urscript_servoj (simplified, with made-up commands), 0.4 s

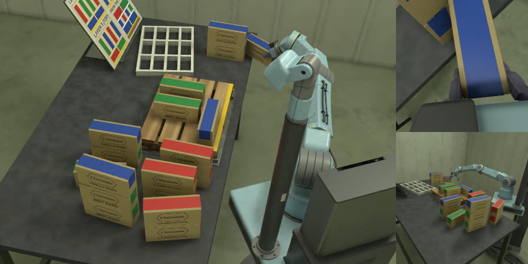R joints 32 80 38 35 -13 48 -72, 844 -219 785, 63 31 -72, 44 -90 0, 57. Torso joints 438. Base. Camera -735 663 2072, 66 -24 -71, -31 -95 3
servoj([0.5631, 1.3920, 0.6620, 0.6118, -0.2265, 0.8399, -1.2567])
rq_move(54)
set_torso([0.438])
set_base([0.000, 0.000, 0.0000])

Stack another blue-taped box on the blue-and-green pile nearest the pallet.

servoj([0.6105, 1.3966, 0.7195, 0.6288, -0.2413, 0.9424, -1.4387])
rq_move(86)
set_base([0.000, 0.000, -0.0002])
